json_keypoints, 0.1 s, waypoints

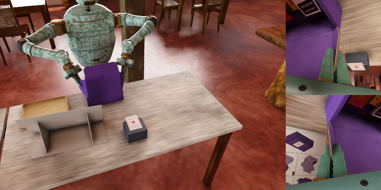R 579 -175 181, 47 35 -81, -61 79 -1, 2. L 577 110 179, 47 -34 -81, 59 81 1, 2. Base. Camera 1775 -197 1020, -72 28 -63, 35 94 1
{"right": {"points": [522.1, -216.9, 277.5, 585.6, -183.4, 180.7, 572.0, -165.8, 180.5]}, "left": {"points": [519.9, 151.1, 276.2, 583.2, 119.4, 178.6, 569.9, 101.3, 178.5]}, "base": [0.0, 0.0, 0.000]}

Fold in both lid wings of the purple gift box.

{"right": {"points": [498.7, -180.2, 271.8, 571.4, -169.9, 176.3, 565.8, -150.7, 176.2]}, "left": {"points": [498.1, 113.4, 272.0, 569.6, 105.1, 175.4, 564.3, 85.8, 175.2]}, "base": [-0.3, -0.2, 0.000]}
